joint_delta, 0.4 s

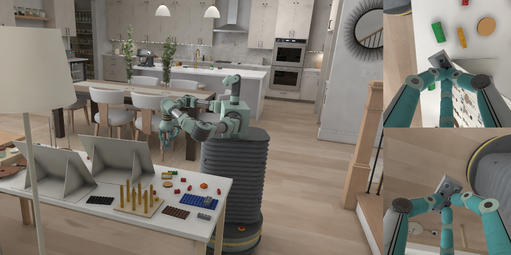R joints 90 32 -87 110 -126 113 70, 457 -118 99, 0 0 -100, -87 49 0, 15, tips 0 -16 145, 13 7 145, -13 7 145. L joints 97 59 -76 105 -134 139 103, 454 340 210, 0 0 -100, -32 95 0, 0, tips 0 7 147, 6 -5 147, -6 -5 147. Torso joints 207. Base. Camera 281 2013 833, 2 -96 -29, -100 -3 5

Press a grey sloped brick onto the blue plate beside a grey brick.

R500500500498500499498486t500503498i496498498m504498498 L500498499498500500499500t500490495i488508492m511507493 B392530504
